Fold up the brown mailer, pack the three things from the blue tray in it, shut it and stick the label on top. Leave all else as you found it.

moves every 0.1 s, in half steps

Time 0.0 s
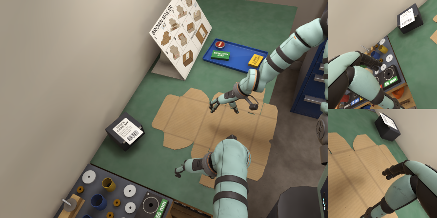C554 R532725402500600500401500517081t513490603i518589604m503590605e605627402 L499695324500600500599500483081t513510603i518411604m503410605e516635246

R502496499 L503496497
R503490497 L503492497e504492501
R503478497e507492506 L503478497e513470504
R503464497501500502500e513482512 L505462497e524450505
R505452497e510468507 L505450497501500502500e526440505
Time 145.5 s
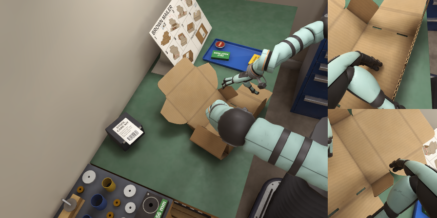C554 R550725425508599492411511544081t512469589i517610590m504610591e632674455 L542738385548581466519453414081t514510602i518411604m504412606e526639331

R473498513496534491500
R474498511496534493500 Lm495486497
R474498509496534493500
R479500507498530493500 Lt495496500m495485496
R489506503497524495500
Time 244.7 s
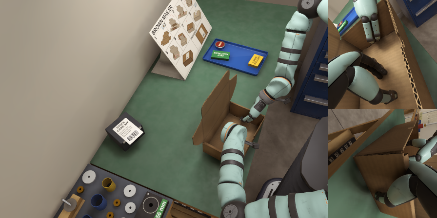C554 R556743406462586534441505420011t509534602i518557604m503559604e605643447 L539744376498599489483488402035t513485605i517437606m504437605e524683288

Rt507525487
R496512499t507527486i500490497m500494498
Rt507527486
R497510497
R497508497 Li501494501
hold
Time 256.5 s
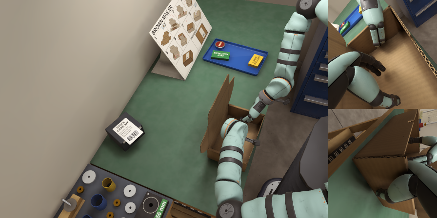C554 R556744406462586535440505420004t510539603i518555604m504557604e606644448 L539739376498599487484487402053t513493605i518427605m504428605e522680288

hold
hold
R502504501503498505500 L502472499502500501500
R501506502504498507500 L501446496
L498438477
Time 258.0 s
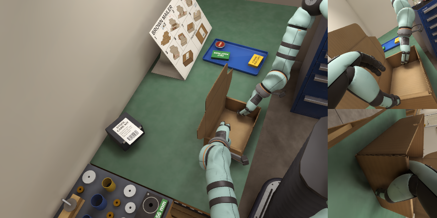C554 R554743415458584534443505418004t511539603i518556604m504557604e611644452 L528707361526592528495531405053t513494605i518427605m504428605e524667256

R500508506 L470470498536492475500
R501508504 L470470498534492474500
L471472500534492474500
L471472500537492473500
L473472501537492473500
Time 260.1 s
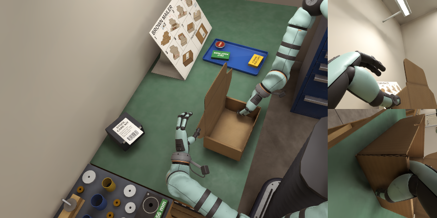C554 R554744415458584534443505418004t511539603i518556604m504556604e612644452 L500689368550525583540579453053t513494605i518427605m504428605e544706279

L501496504
hold
hold
hold
Rt504525485 L518498526501496502500e518516524
L533498551503494505500e532526542
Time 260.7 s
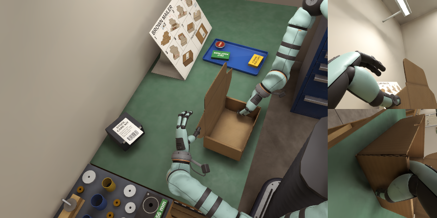C554 R554744415458584534443505418004t510539603i518555604m504556604e612644452 L501689370549525584540579454054t513494605i518427605m504428605e546707282

L539498561506496510500
L536498556507498512500
L527500537510496517500
R499508504 L516500517512496524500
L509498505517496530500
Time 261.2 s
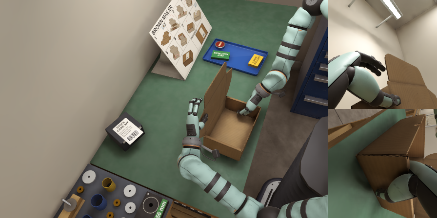C554 R554744415458584534443505418004t510539603i518556604m504556604e612644452 L509689382542525587529588461054t513494605i518427605m504428605e551711292

L508498500519494535500
L509498498519494535500e507502512
L509500498517496534500e500500506
L509500496515496533500t497500499
L511500497517496534500t494500499
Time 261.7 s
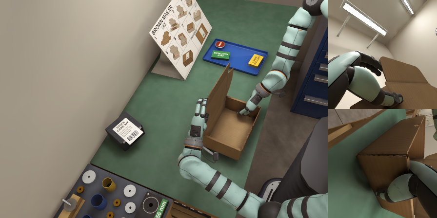C554 R554744415458584534443505418004t510539603i517555604m504556604e612644452 L511689381530521593500598478054t519494605i517427605m504428605e553712295

L511500497517498536500t492500499i501502500
L511500497517498536500t489500500
Rt507527485m500493498 L509504496517498536500t488501500
L507506496518500538500
L509508496518500538500t486502500
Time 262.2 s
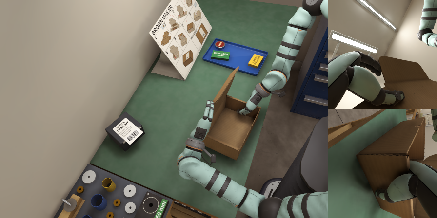C554 R554744416459584535443505418004t511538603i517555604m504555604e611644452 L514690380522514596469595493052t523492604i515426605m504428605e554712299

L509510496516500540500t484503500i503503501
L509512498514502539500t483505500
L509514498514502537500t481507499
L508518500512502537500t479509498i504503500
L506524500511500536500t479510497i504502500
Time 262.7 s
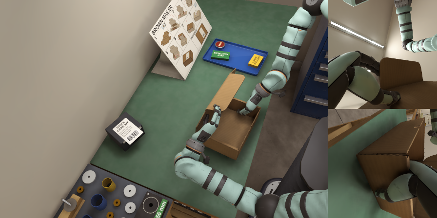C554 R554743416459584535443506418004t511538604i517555604m504555604e611644452 L516693379520508598440580506050t513490605i516428605m504428605e552710300

L506534500506498529500i504502500
L504542501499498516500t489508497
L501546502492494500500t494508498i503502500
L500538506487492488500t498508499
L501498502495500496500t502508500i501503500
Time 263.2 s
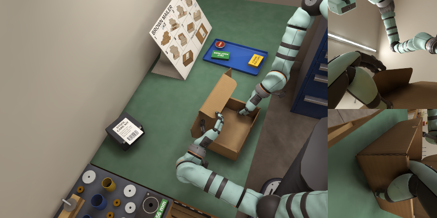C554 R554743415460584536442507419004t511538604i517554604m504555604e610643451 L517704379515511598434575502055t499495602i520428605m503426605e554712300

L502458499504506507500t511500502i498502500m500502500
L496450493499502496500t512491502i497504500m500505500
L487458486490498478500t510483501i498508499m500508499
L479466473486496469500t505483499i499508499
L471474463485496467500t502504500i499494500m501500500
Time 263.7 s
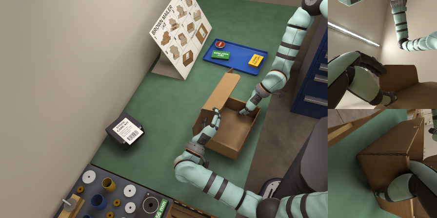C554 R554744416459584535442506419004t511538604i517554604m504555604e611644451 L515694375516513598443582499038t512484604i518437605m503430605e553712297

L463482454483496470500e494500469
L460490451482496476500
L460496457474498482500i500497500
L462502466465500490500t500502500
L465506476462500493500
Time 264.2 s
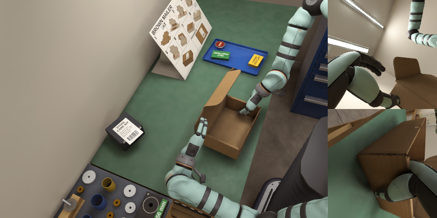C554 R554744416458584534443505418004t511538604i517555604m504555604e611644452 L504692364518532593460589477053t512493604i517428605m504428605e547709286

L469508479462500495500
L470508481461500497500
L470508481461502497500
L470508481462502495500
L468510482462500495500
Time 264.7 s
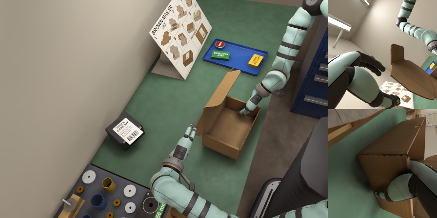C554 R554744416458584534443505418004t511538604i517555604m504555604e612644452 L496696357521562575464576447053t512494604i517427605m504428605e537699278

L469516483461500497500
L471524485461502497500
L479532494470502498500
L487542502482500499500
L497566512492500500500
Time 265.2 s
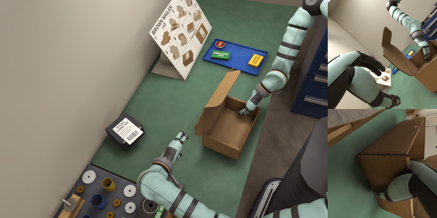C554 R554744416458584534443505418004t511538604i517555604m504555604e612644452 L489705354524581554466559427053t512494604i517427605m504428605e529691279

L505580520496500501500
L504552514
L503516505
hold
hold
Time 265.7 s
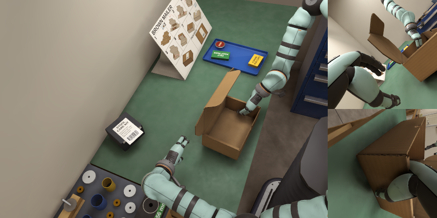C554 R554744416458584534443505418004t511538604i517555604m504555604e612644452 L489717356524582552465557426053t512494604i517427605m504428605e531694283

hold
hold
L500496500
hold
hold
L500498500
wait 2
R502506501t503515493i500494498m500497498
R502504501t501500500i500499500m500499500
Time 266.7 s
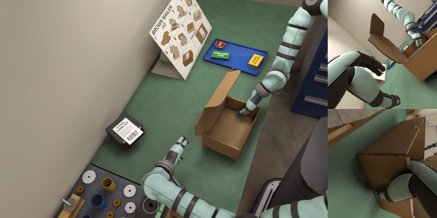C554 R554743416458584534443505418004t511538604i517555604m504556604e612644452 L489717356524582552465557426053t512494604i517427605m504428605e531693283

R502502499501500502500t500499500i500501500m500501500
R504500499t500498500i500501500m500501500
R504498499t500499500i500502500m500502500e495500496
R507494498t500498500i500503500m500503500e495496496
R510484493t501486500i500510501m500509501e500490500
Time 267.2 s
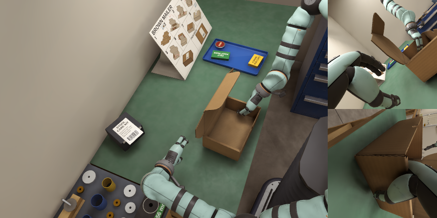C554 R554743415458584535443505418011t511534604i518558604m504558604e611643451 L489717356524582552465557426053t512494604i517427605m504428605e531693283

R516472488t502477499i500512501m500510501
R524454482t502482500i500509501m500507501
R527442477500500500500t501491500i500503500m500501500
R524444476497502497500i500499500m500498500
R513454477494506492500i500497500m500496500
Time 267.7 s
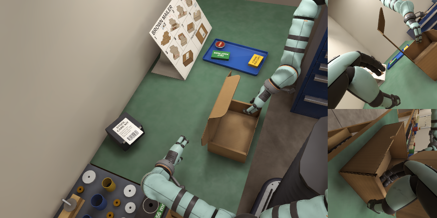C554 R560731410459584534442505418039t512515604i518568605m504566605e613633452 L489717356524582552465557426053t512494604i517427605m504428605e531694282

R494464476489512487500i500496500
R480472474485518479500i500496500
R474478474482522476500e458456459
R471482477480522476500e459460455
R469482477480520476500e463466456
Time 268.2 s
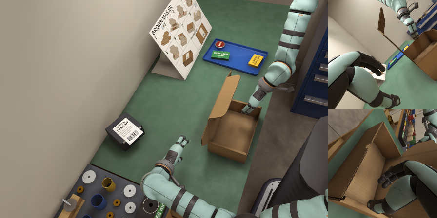C554 R555725403481595527430506428036t512515604i518564605m504563605e604621443 L489717356524582552465557426053t512494604i517427605m504428605e531693283

R471484477482522476500
R469486479482522476500
R467496478480522476500
R472508480483518481500
R480526484489512487500
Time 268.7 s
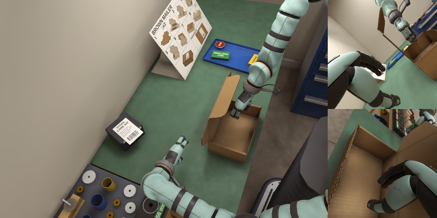C554 R547724396507599511420512442036t512515604i518564605m504563605e594616430 L489717356524582552465557426053t512494604i517427605m504428605e531693283

R484560489
R486582490498502499500
R491580493
R497564497
R501542498
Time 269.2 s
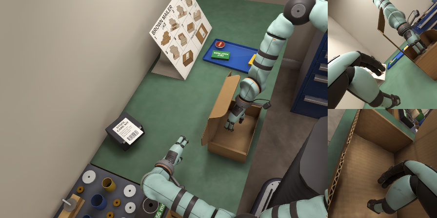C554 R543743394511599508418514444036t512515604i518564605m504563605e588634428 L489717356524582552465557426053t512494604i517427605m504428605e531693283

R502524499
R506512502
Rm500503500
hold
Ri501502502m500504501
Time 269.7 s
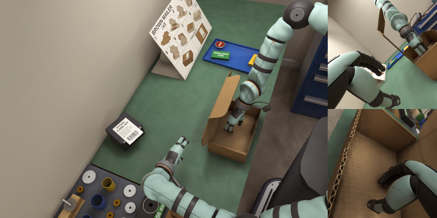C554 R543745393510599507418512444034t512515604i517562604m504562604e588637429 L489717356524582552465557426053t512494604i517427605m504428605e531693283

Ri501503502 L506498502500498500500t500497500i500503500m500503500
L534506499500490500500t500494500i500505500m500505500
R508512502i500504501 L563516499500484500500i500505500
Ri500505501m499503501 L568518509502486501500t500495500i500505500m500505500
L562518517502490501500t500496500i500505500m500505500
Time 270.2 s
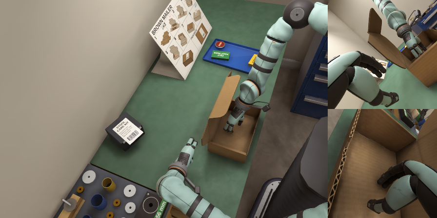C554 R543744393509599507418512444034t512515604i518561605m503563605e589637429 L499720357519582554472557423043t513488604i517433605m504433605e541702275

Ri501505501 L560512509502484499500i500502500m500501500
Ri501506501 L562502493503476497500t501487498i500508499m500504499
L565492491505472497500t502478495i500514497m500508498
Rm500502501 L566486500506468500500t502479495i500514497m500509498
Ri501507501 L567484513506470500500t499509502i501495501m499498501
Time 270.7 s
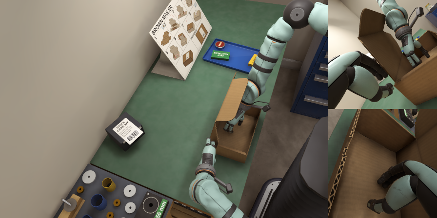C554 R543744393509599507418512444034t512515604i518561605m503563605e589637429 L516721357506580560492560421011t514468601i517447603m504442604e561713265

L563482526504472499500i501487503e577532505
L553484542502474501500i502484503e569532528
Ri501508501 L541488553500474500500i502488501m500498500e560528546
L524492561500474500500e545522554
L509494565500476500500i500499500e523512552
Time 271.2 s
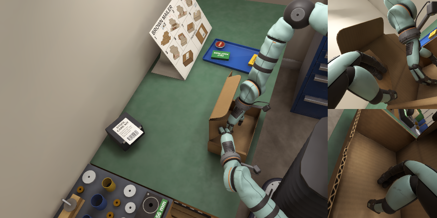C554 R543744394509599507418512444035t512515604i518562605m503564605e589637429 L527718368490579561513562423037t512484605i519432606m503439605e579721273

Ri501509501 L489498559500482500500i499504500e493504540
L480498542500490500500i499505500m501497501e473498523
L497498503500500500500e481494486
L518498466499510502500m500497501e491490452
Rm500500501 L516498444500518500500m500498500e477482429
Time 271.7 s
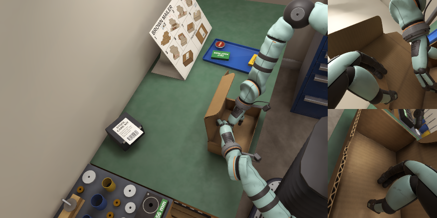C554 R543744394509599507418511444036t512515604i518562605m504564605e589637429 L527717373486578560517562423036t512485605i518436606m504436606e576720273

L500500440500524500500e457472423
L483504441498526499500e449464431
Ri500509501 L470504444498522499500m499499500
L466496443500516500500m499501500
L472490446500510500500
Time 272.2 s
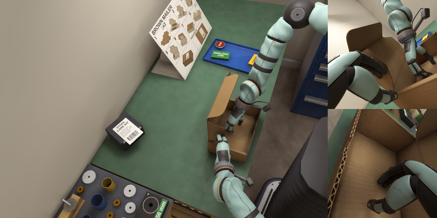C554 R543744394509599507418512444035t512515604i518562605m503564605e589637429 L523718357498579562502562421037t512485605i518436606m503435605e565711256

Rm500500501 L483492466
Ri500511501
L500496500
hold
R506508502 L503498503498500499500
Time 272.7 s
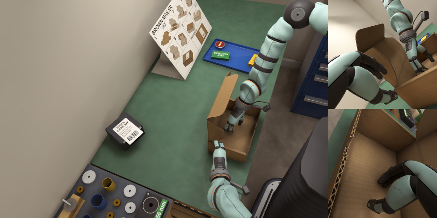C554 R543744394509599507418512444035t512515604i518562605m503564605e589637429 L520717352499579562500562421036t512485605i518436606m503436605e564709253

R506484502m500499501 L517498505487494496500
R504456499502500499500i500511501 L533496509473488494500e484488489
R502434499501500502500i500499500 L539494509466486495500e481490501
R508428500i500492499m500500499 L541494508466486495500
R533434509500496500500i500491499 L541494510464486494500
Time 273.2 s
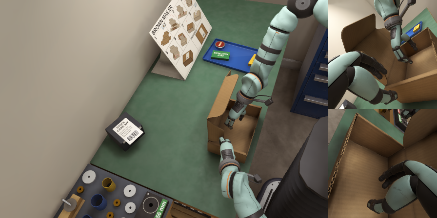C554 R543733394508599508418511444038t512515604i518569606m503563606e590625429 L528717354498591541511541410036t512485605i518436606m503437605e560707252

R558446523501492498500 L538496511464484494500
R572454533501490498500 L538498513466484495500
R576458538499488498500 L538498513467484493500
R569466542493488502500 L538496511465486492500
R557476547489488509500 L537496510465486492500e457494563
